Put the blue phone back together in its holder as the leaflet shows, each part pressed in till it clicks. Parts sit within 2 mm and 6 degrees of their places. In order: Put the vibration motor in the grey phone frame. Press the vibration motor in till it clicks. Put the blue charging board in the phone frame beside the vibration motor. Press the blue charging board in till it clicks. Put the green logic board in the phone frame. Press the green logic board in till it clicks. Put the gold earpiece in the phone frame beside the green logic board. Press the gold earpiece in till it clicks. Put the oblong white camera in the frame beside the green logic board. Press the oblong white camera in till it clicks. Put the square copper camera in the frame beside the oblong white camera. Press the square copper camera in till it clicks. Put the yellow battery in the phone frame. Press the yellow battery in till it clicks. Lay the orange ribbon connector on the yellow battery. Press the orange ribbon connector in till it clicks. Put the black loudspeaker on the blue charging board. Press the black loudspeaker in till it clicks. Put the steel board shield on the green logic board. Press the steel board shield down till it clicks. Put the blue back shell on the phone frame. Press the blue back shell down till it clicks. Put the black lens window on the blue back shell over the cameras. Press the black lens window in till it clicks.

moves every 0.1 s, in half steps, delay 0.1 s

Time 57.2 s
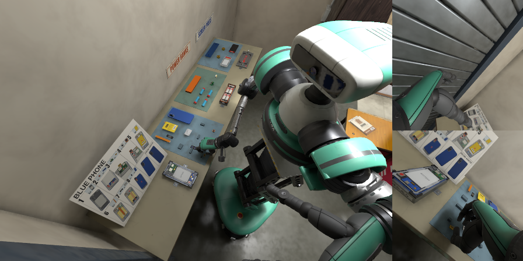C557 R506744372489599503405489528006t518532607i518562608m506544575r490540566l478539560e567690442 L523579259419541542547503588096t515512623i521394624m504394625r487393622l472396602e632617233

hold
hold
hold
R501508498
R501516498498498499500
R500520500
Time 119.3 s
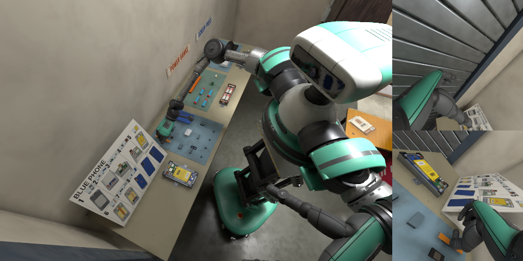C557 R448735389476597492462483409013t517525607i518564608m507544574r490540566l478539559e518635448 L523579259419541542547503588096t515512623i521394624m504394625r487393622l472396602e632617233

R473526529502500474500t500504500r500500501l500500501e477530449
R484522518501500480500t500501500e489536465
R491512509499500488500t500501500i500501500
R498506504t500502500
hold
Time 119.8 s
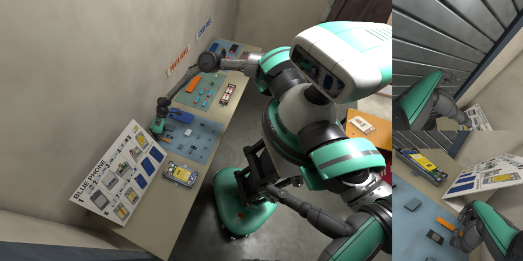C557 R442741397497600493460492409011t517528606i518564608m507544574r490540566l478539559e512641435 L523579259419541542547503588096t515512623i521394624m504394625r487393622l472396602e632617233

hold
hold
hold
R500508500
R500516500
R500520500499500502500
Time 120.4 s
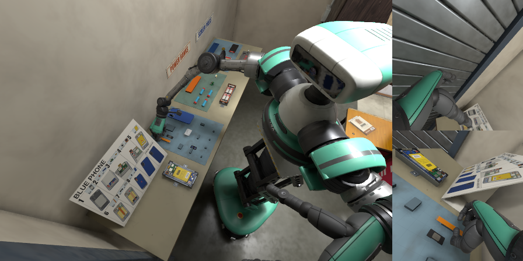C557 R442742397497600493460492409009t517530606i518564608m507544574r490540566l478539559e512641435 L523579259419541542547503588096t515512623i521394624m504394625r487393622l472396602e632617233

R500520500e506524501
R500518500e505522498
R501516503e505518498
hold
hold
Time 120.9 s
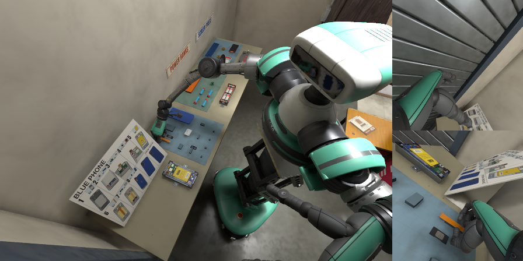C557 R442747396496600492460492409009t517530606i518564608m507544574r490540566l478539559e513647434 L523579259419541542547503588096t515512623i521394624m504394625r487393622l472396602e632617233

R500500500
hold
Rt500502500i500497500
Rt500504500i500495500
Rt500504500
Rt500503500i500495500
Rt500502500i500495500
